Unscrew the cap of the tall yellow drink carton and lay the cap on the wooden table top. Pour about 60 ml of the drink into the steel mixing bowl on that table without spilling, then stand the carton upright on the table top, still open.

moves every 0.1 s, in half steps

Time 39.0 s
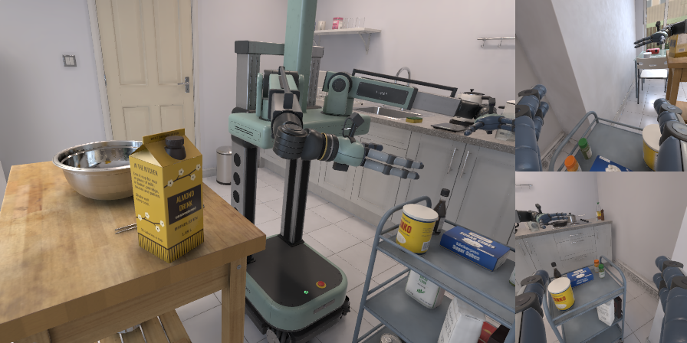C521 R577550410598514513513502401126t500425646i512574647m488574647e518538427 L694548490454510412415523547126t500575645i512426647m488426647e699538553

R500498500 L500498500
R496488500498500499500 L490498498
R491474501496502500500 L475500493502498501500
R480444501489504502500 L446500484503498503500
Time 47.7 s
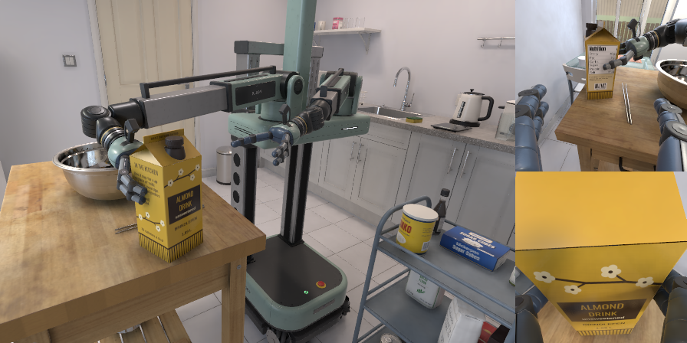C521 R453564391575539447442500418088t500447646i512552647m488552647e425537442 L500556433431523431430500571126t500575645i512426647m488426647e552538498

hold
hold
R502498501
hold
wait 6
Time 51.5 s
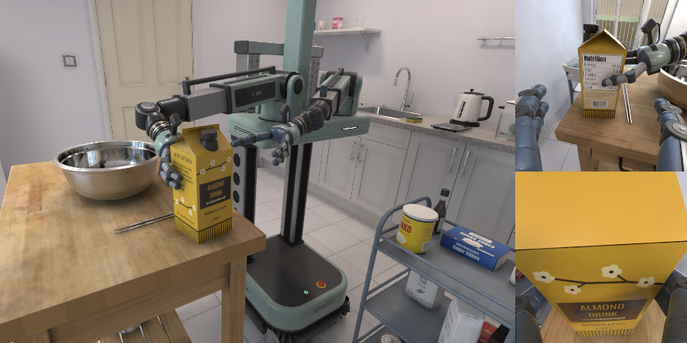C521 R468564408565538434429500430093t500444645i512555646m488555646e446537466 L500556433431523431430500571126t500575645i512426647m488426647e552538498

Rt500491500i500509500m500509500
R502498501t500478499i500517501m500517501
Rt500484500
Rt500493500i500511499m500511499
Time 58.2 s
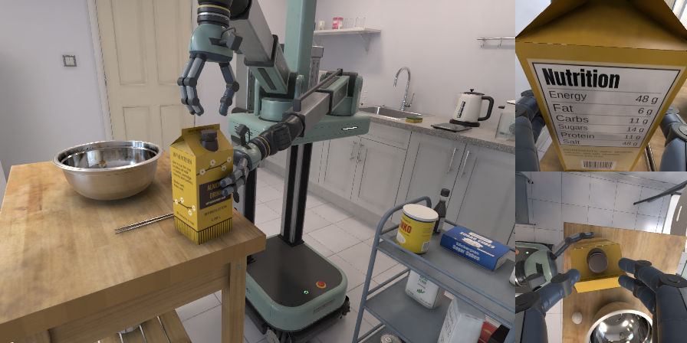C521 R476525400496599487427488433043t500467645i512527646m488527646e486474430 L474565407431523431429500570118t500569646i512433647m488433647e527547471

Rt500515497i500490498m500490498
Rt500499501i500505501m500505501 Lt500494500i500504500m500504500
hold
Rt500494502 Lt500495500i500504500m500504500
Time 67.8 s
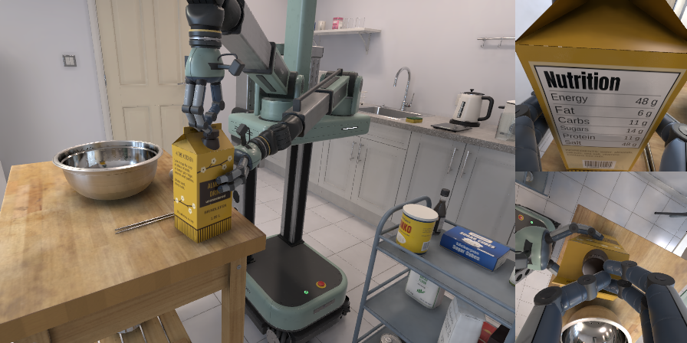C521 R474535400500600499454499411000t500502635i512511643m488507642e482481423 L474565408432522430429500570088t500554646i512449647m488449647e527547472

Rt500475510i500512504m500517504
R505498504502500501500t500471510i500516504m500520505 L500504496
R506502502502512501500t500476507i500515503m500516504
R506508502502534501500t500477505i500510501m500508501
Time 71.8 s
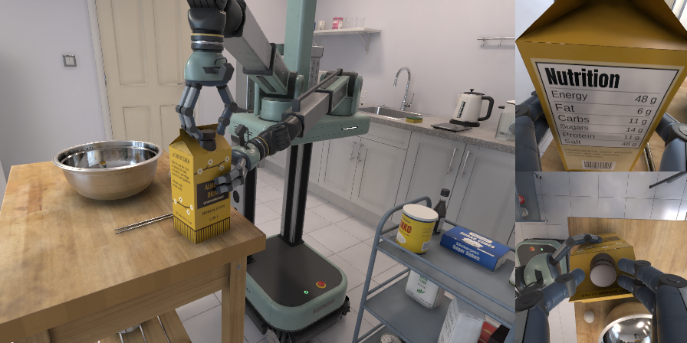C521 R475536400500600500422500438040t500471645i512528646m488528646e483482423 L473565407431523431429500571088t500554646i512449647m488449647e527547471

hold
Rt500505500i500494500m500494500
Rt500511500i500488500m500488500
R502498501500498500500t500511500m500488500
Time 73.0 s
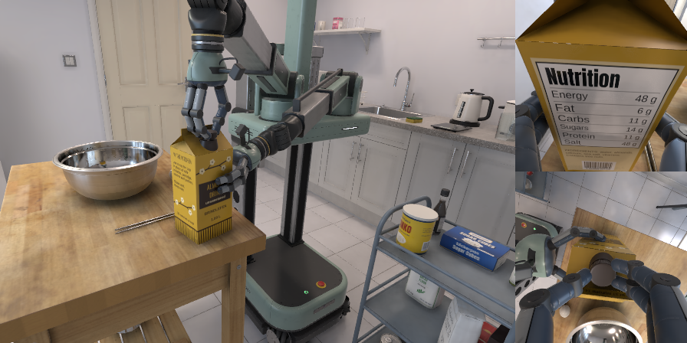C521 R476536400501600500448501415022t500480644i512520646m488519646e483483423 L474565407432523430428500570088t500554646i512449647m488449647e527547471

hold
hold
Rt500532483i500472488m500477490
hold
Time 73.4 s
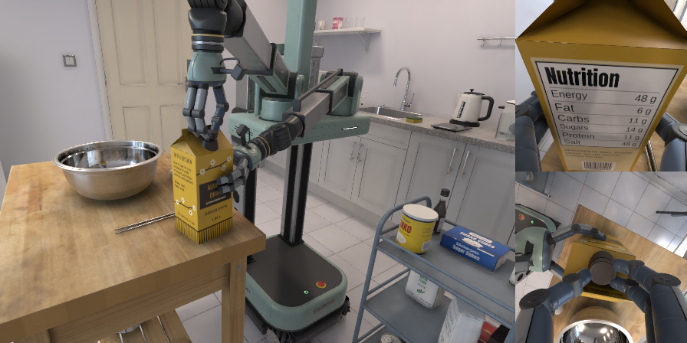C521 R475536400500600500453500412022t500480644i512521646m488517646e483483423 L474565407432523430428500570088t500554646i512449647m488449647e527547471

hold
R498496499500486500500
R497496501500472500500
R497496501500460500500
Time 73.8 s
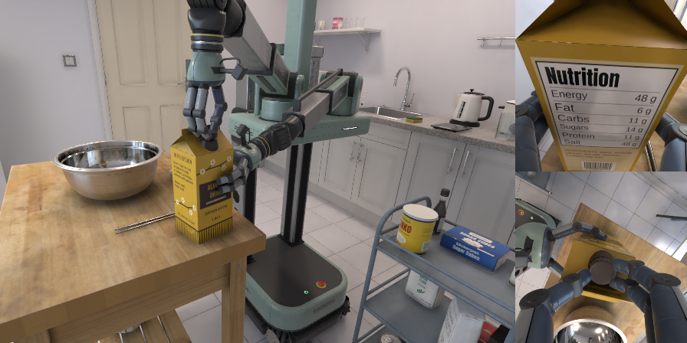C521 R475536400500600500461500408021t500481644i512521646m488516646e483483423 L474565407432523430428500570088t500554646i512449647m488449647e527547471

R498498499500456500500
R498498499500458500500i500470487
R501498496500460500500i500470486m500481491
R501498496500462500500
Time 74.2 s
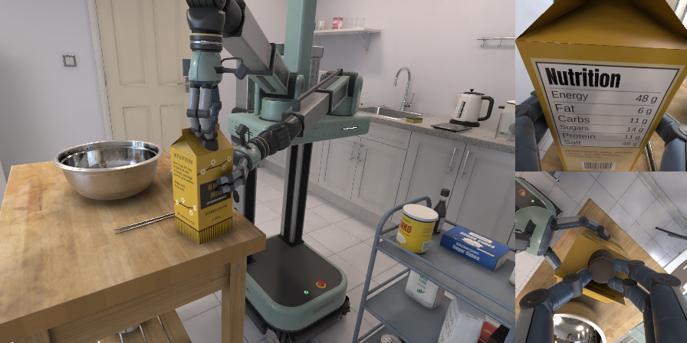C521 R475536400500600501481501402020t500481644i512521646m488515645e482482423 L474565407433523429427500569088t500554646i512449647m488449647e527547472

R501498496498462499500
R501498498498462499500
R501500498498464499500
R501500498498472499500
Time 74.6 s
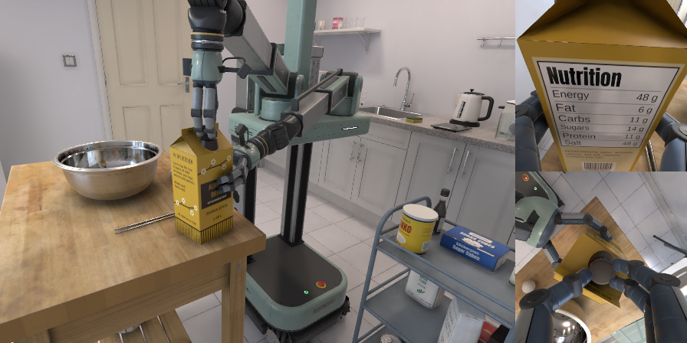C521 R475536400499600501496501400021t500480644i512521646m488517646e483482422 L474565407434522428426501567088t500554646i512449647m488449646e526547472

hold
hold
Ri500472487m500476489
hold
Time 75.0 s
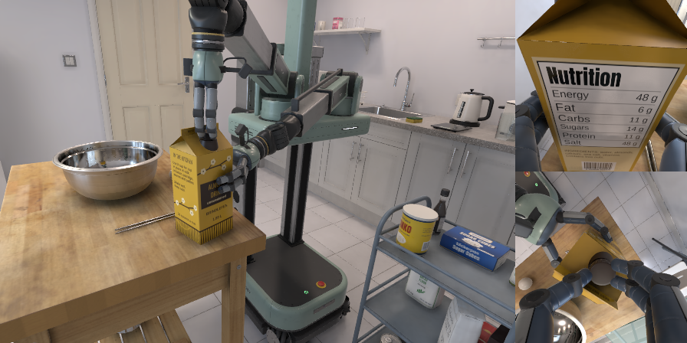C521 R475536400499600501499501400022t500480644i512520646m488518646e483482422 L474565407434522428426501568088t500554646i512449647m488449647e526547472

hold
R498500499498504499500t500517493i500485495m500487495
R498502499498518499500t500501500i500500501m500499500
R500500500498526499500t500498500i500502500m500502500
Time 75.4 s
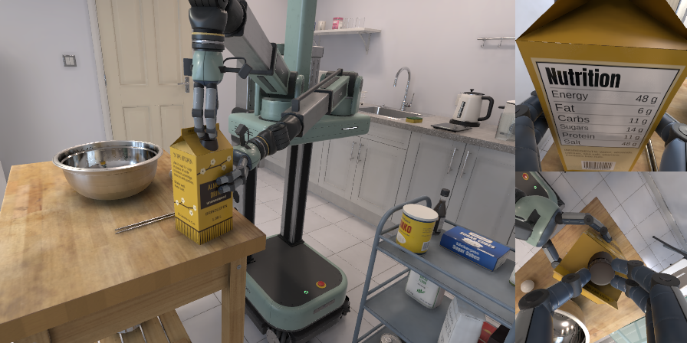C521 R475536400499600501493501400024t500479645i512520647m488519646e483482423 L474565407433523429427501569088t500554646i512449647m488449647e526547472

R500500500498530499500t500497500i500504500m500504500
R500500500498542499500t500494500i500506500m500508500
R499500502498558499500t500493501i500506500m500508500
R501500503500578500500t500492501i500504500m500505500
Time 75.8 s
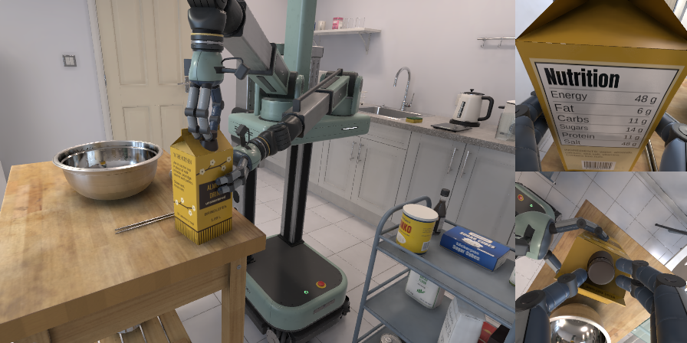C521 R475536400500600500468500405036t500474645i512526646m488527646e483482423 L474565407432523430428500570088t500554646i512449647m488449647e527547471

R503498503500592500500t500493501
R506498502500592500500t500494501
R506498502500582500500t500501500
R504498501500556500500t500503500
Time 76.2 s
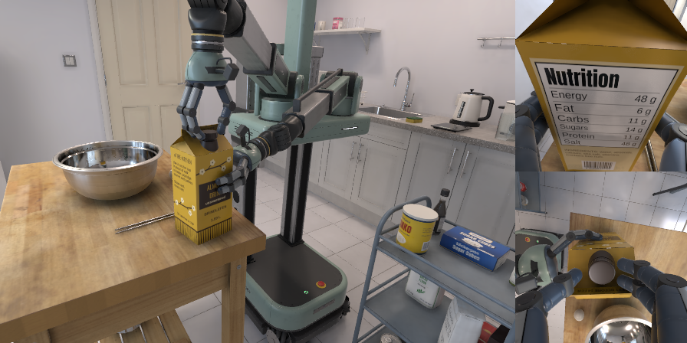C521 R475536400500600500427500432042t500469646i512527646m488528646e483482423 L474565407432523430429500570088t500554646i512449647m488449647e527547471

hold
Rt500502500
hold
hold
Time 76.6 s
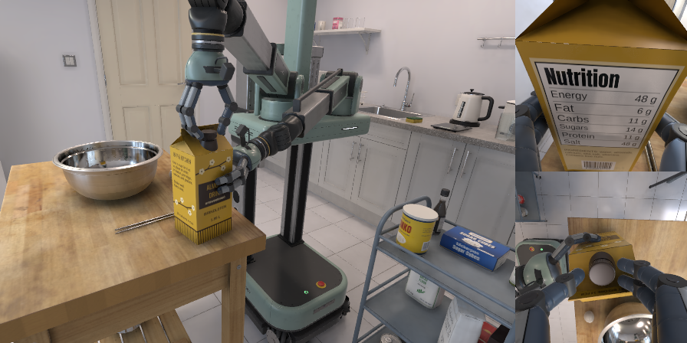C521 R476536400500600500422500438040t500471645i512527646m488528646e483482423 L474565407432523431429500570088t500554646i512449647m488449647e527547471

Rt500506500i500494500m500494500
Rt500512500i500488500m500489500
R501500503500498500500t500512500i500488500m500489500
R501500503500494500500t500502500i500495500m500490500
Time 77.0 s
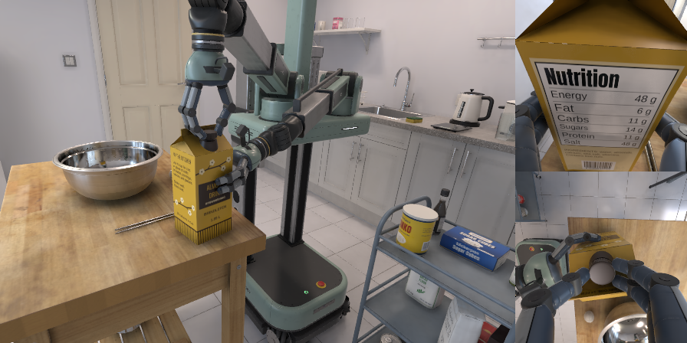C521 R476536400500600500422500438026t500478646i512521648m488520647e483482423 L474565407432523431429500570088t500554646i512449647m488449647e527547471

R501500503500484500500t500513495i500490496m500494498
R501500503500470500500t500526487i500480491m500485493
R501500503500458500500t500536479i500472486m500478489
R500498500500452500500t500532482i500474488m500480491
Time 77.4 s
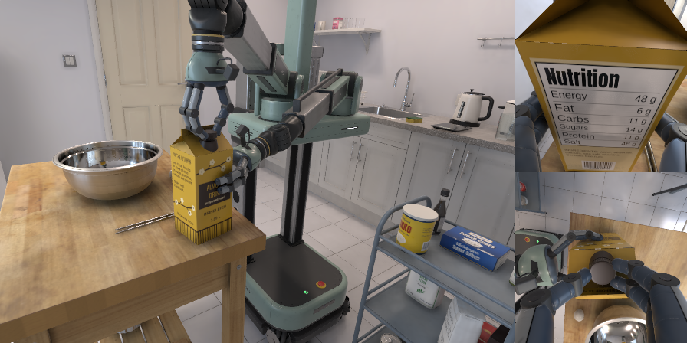C521 R475536400500600500433500426022t500481644i512521646m488518645e483483423 L474565407432523431429500570088t500554646i512449647m488449647e527547471

R500496500500450500500t500533482i500471487m500479491
R501496498500452500500t500534481i500469486m500477490
R501498498500464500500m500478491
Ri500468485m500481492
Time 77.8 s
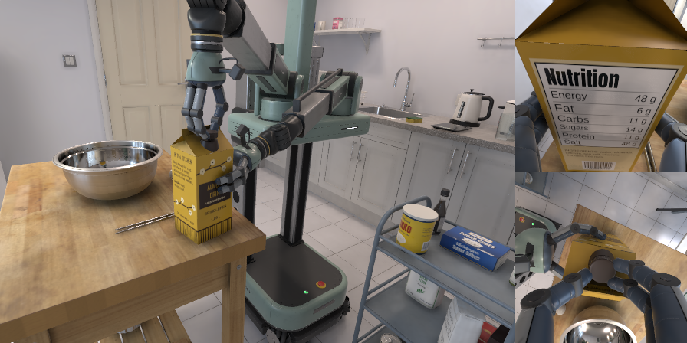C521 R475536401500600500452500412020t500481644i512522647m488514644e483483423 L474565407432523430428500570088t500554646i512449647m488449647e527547471

hold
hold
Ri500467485m500484493
hold
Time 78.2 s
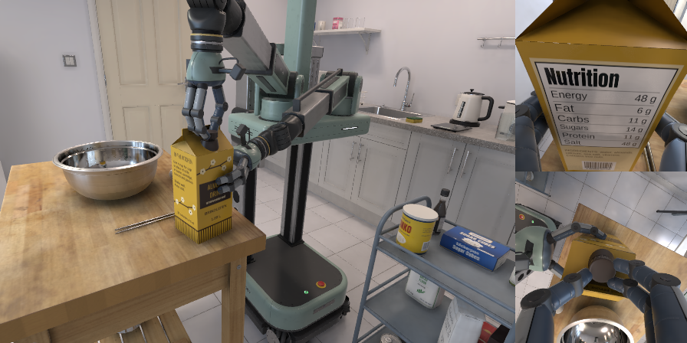C521 R475536401500600500453500412020t500481644i512522647m488514644e482483423 L474565407432523430428499570088t500554646i512449647m488449647e527547471

R504498495498490499500
R504498495498478499500
R502498494500466500500
R502498494500458500500
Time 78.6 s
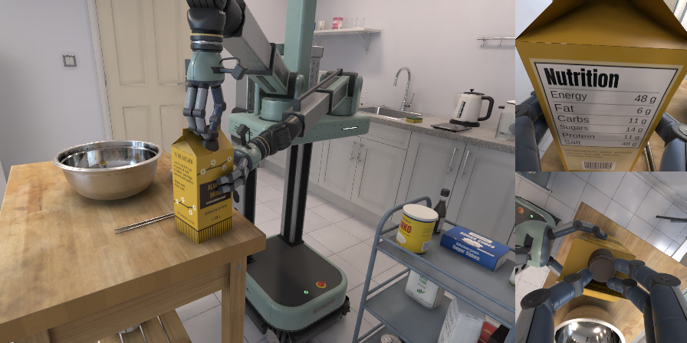C521 R475536401500600500463500407019t500481644i512522647m488513644e482483423 L474565407432523430428499569088t500554646i512449647m488449647e527547471

R502498494500456500500
R502498494500456500500t500533482i500466484m500487495
R502498494500458500500
R505498493498460499500
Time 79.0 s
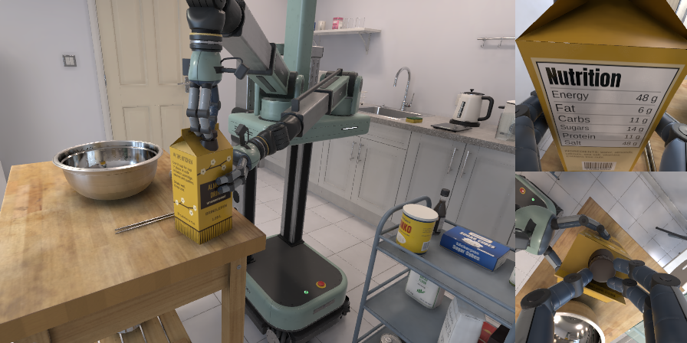C521 R474536401499600501482501402020t500481644i512522647m488514645e482482423 L474565407434523429427500568088t500554646i512449647m488449647e526547472

R507500494498460499500m500484493
R506500496499460497500
R504500495499462497500
hold
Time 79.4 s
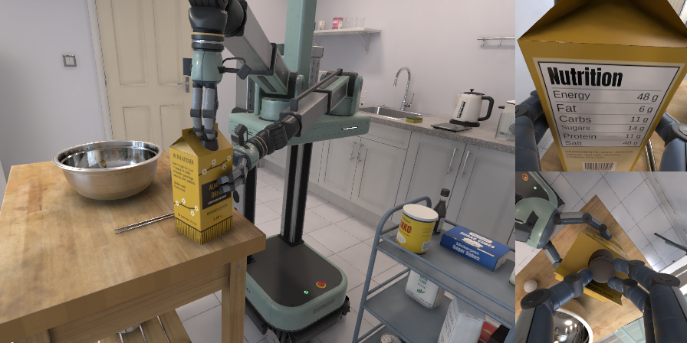C521 R475536400498600502494501400020t500481644i512522647m488515646e483482422 L474565407436522427425500566088t500554646i512449646m488449646e525547473

hold
hold
hold
R503500497496494494500t500526488i500474489m500487494
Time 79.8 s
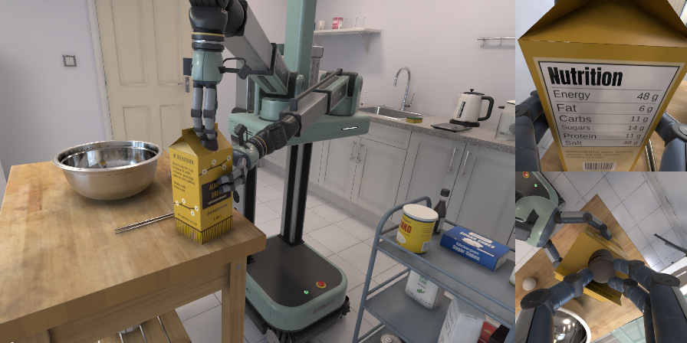C521 R475536400498600502495502400020t500481644i512522647m488515646e483482422 L474565407436522427425500566088t500554646i512449646m488449646e525547473

R505500498496506494500t500509497i500491497m500495498
R505500498496514494500t500499500i500501500m500501500
R503500497497520497500t500497500i500503500m500503500
R503500499496536499500t500496499i500505500m500505500
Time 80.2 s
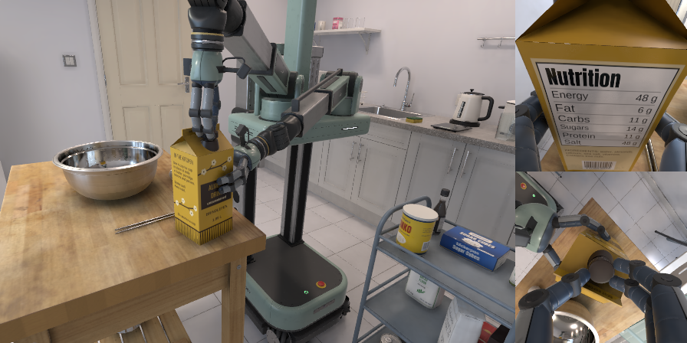C521 R475536400500600501484501401026t500477645i512523647m488518646e483482422 L474565407433523429427500568088t500554646i512449647m488449647e526547472

R504500500498554499500t500493500i500506500m500511501
R504500501498576499500t500492501i500504500m500512501
R504498501500590500500t500495501m500508501
R504498501500592500500t500499500m500503500
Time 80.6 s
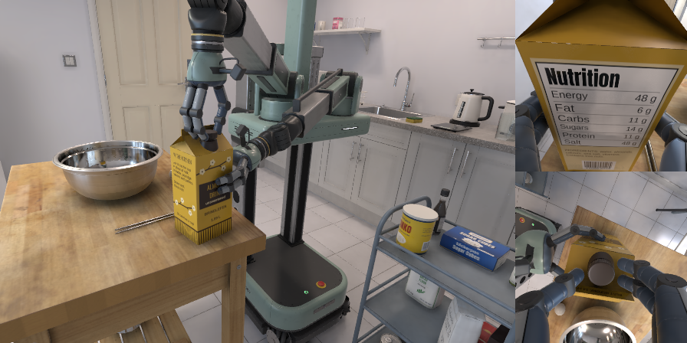C521 R475536400500600500444500417041t500470645i512528647m488528647e483482423 L474565407432523430429500570088t500554646i512449647m488449647e527547471

R504496501500582500500t500501500
R504496501500554500500m500499500
R504498501500528500500
hold
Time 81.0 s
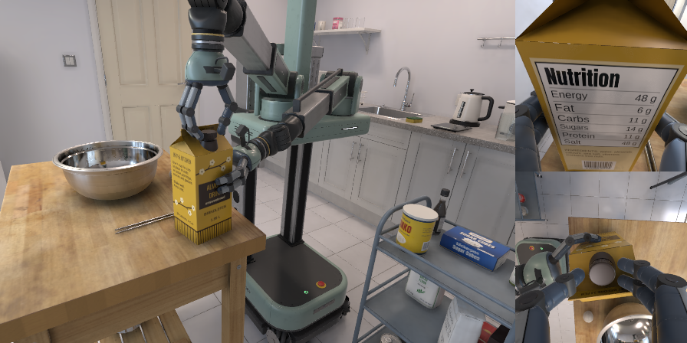C521 R476536400500600500422500437040t500471645i512528647m488528646e483482423 L474565407432523431429500570088t500554646i512448647m488448647e527547471

hold
hold
Rt500506500i500493499m500494500
Rt500512500i500487499m500488500
